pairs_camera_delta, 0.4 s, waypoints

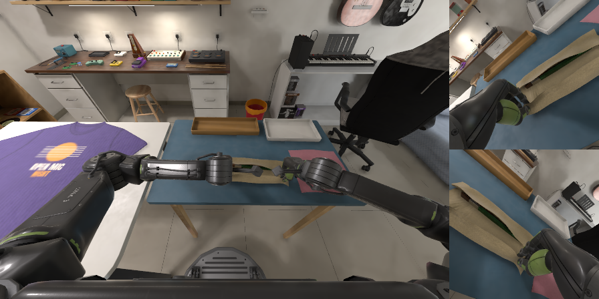R 234 111 587, 0 67 74, 5 -74 67, 0, tips 15 40 124, 22 50 126, 2 48 124, -12 47 122, -28 49 109. L 6 104 593, 0 66 75, -4 75 -66, 0, tips 17 -46 122, 20 -59 125, 2 -48 125, -13 -50 122, -28 -52 110. Base. Head 0 49. Camera 1333, 0 -66 -75

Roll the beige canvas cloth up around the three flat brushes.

R: position x=+1 y=-11 z=-5 rotation rx=-0.3 ry=-0.2 rz=+0.3 thumb thumb_x=+5 thumb_y=+32 thumb_z=-17 index index_x=-3 index_y=-20 index_z=-10 middle middle_x=+3 middle_y=-8 middle_z=-4 ring ring_x=+0 ring_y=+0 ring_z=+0 little little_x=+0 little_y=+0 little_z=+0 | L: position x=-1 y=-10 z=-4 rotation rx=+0.8 ry=-0.1 rz=+0.1 thumb thumb_x=+3 thumb_y=-26 thumb_z=-14 index index_x=+0 index_y=+17 index_z=-7 middle middle_x=+2 middle_y=+8 middle_z=-4 ring ring_x=+0 ring_y=-1 ring_z=+0 little little_x=+0 little_y=-1 little_z=+0 | base forward=+0 left=+0 turn_left=+0.0 | head pan=-0.2 tilt=+0.3
